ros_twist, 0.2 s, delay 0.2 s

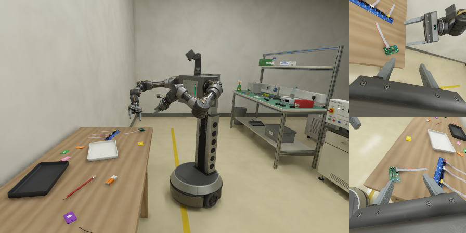R 643 -59 85, 30 74 -60, 93 -8 36, 78. L 521 55 152, 40 -63 -66, -61 -73 32, 64. Base. Camera 1234 1374 513, -55 -80 -26, -83 56 2

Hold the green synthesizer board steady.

right_twist: {linear: {x: 0.005, y: 0.008, z: -0.011}, angular: {x: 0.00, y: 0.00, z: 0.00}}
right_gripper: {position: 0.075}
left_twist: {linear: {x: 0.081, y: -0.019, z: -0.042}, angular: {x: 0.38, y: 0.13, z: 0.55}}
left_gripper: {position: 0.054}
cmd_vel: {linear: {x: 0.000, y: 0.000}, angular: {z: 0.00}}
